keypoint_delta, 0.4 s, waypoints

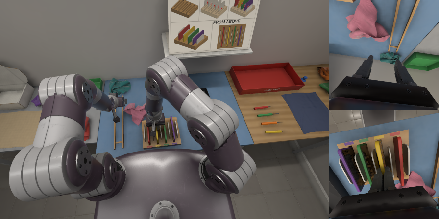R -47 773 325, 0 100 0, -99 0 -13, 8. L -259 703 455, -3 82 58, -100 0 -5, 60. Base. Head -3 60. Camera 1667, 0 87 50, 100 0 0

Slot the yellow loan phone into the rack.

R500508500491500499507500501 L500500500 B500500500 E500499
